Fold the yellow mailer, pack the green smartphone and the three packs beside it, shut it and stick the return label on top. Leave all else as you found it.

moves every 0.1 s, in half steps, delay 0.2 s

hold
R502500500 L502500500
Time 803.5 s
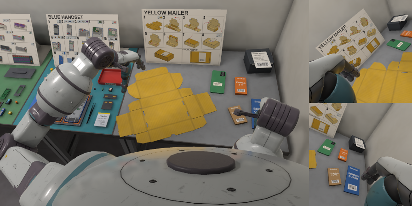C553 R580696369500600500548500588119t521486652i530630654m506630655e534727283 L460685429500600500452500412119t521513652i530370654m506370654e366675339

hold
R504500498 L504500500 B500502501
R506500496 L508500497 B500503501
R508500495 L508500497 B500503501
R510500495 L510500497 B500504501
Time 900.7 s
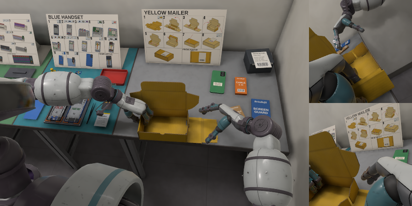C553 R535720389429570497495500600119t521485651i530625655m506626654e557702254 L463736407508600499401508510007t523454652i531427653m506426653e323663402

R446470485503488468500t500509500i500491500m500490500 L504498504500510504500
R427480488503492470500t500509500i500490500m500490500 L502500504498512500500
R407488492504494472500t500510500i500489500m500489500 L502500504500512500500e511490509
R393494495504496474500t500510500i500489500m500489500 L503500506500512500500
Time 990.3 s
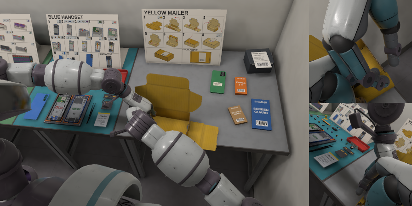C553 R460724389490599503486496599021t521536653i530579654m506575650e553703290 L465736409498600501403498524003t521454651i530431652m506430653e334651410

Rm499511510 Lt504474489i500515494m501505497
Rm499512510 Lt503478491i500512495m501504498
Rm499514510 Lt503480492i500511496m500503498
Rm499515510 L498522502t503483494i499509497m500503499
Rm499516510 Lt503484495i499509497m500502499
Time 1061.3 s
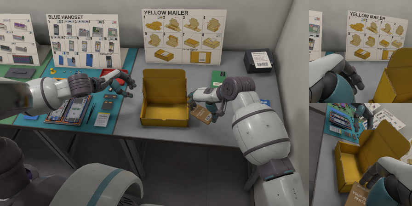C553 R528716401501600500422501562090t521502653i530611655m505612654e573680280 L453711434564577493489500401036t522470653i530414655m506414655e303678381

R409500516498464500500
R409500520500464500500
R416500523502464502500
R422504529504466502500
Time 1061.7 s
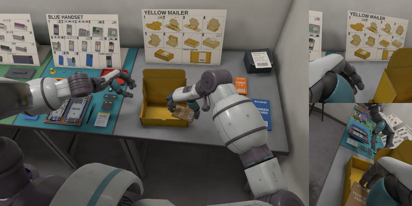C553 R508716404501600500408501539090t521502653i530611655m505612654e567686294 L453711434564577493489500401036t522470653i530414655m506414655e303678381

R431508536506466501500
R441510537506468501500
R466506525504480500500
hold
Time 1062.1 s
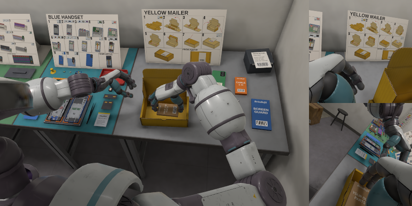C553 R493717411499600504401499514090t521502653i530611655m505612654e558690309 L453711434564577493489500401036t522470653i530414655m506414655e303678381

R500498498
hold
R500500500
hold
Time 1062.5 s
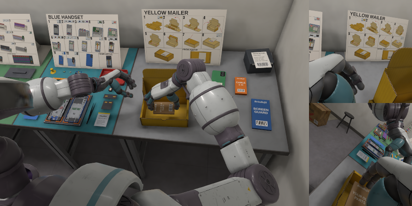C553 R492717412500600505401499511090t521502653i530611655m505612654e557690311 L453711434564577493489500401036t522470653i530414655m506414655e303678381

hold
R500500502
hold
hold
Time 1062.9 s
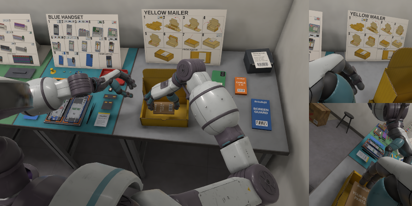C553 R491718413500600505401499511090t521502653i530611655m505612654e557690312 L452711434564577493489500401036t522470653i530414655m506414655e303678381

hold
R498524504
R499548508
R501558508
R501552506
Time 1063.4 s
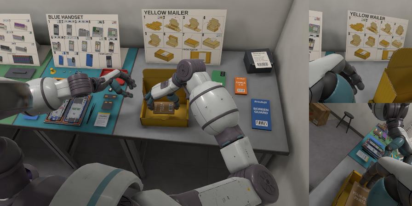C553 R491721413500600505401499511090t521502653i530611655m505612654e556692311 L452711434564577493489500401036t522470653i530414655m506414655e303678381

R500550500
R500548498
R500538500
R498530500
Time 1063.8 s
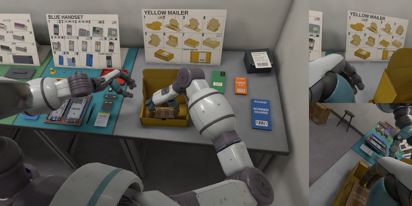C553 R492733414500600505401499511090t521502653i530611655m505612654e554696309 L453711434564577493489500401036t522470653i530414655m506414655e303678381

R500524500t500519500i501488500m500494500
R500518500
R500510498
hold
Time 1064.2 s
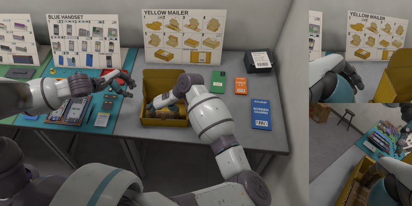C553 R491739414499600505401499511090t521502653i530612654m505612654e552697309 L452711434564577493489500401036t522470653i530414655m506414655e303678381

hold
R502508500
Rt500515501i500492500m500496500
Rt500505500i500497500m500498500
Rt500499500i500500501m500501500
Ri500501500
Rt500499500m500501500
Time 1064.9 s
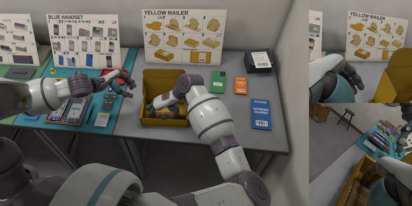C553 R491739414500600505401499511091t520500653i530612654m505612654e552697309 L452711434564577493489500401036t522470653i530414655m506414655e303678381

Ri500501500m500501500
Rt500498500i500503500m500503500
Rt501494500i500509500m500507500
Rt501492500i500511500m500508500
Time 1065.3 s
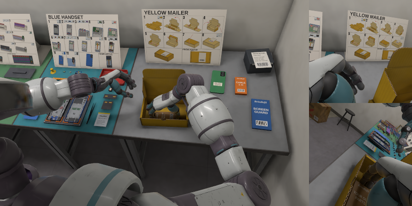C553 R491739414499600505401499511094t520499652i530613654m505614654e552697309 L452711434564577493489500401036t522470653i530414655m506414655e303678381

Rt502491500i500511499
Rt501497500i500502500m500505500
Rt501501501m500505501
Rt501503501i500497501m501506501
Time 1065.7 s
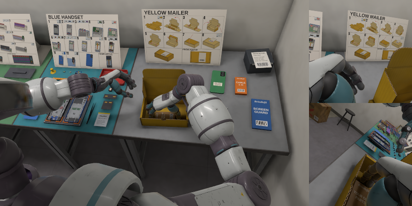C553 R491739414499600505401499511112t521490653i530625654m505619654e552697308 L453711434564577493489500401036t522470653i530414655m506414655e303678381

Rt501503501
R500502500
R500478498m500503500
R498450498t500503501i500499500m500499500
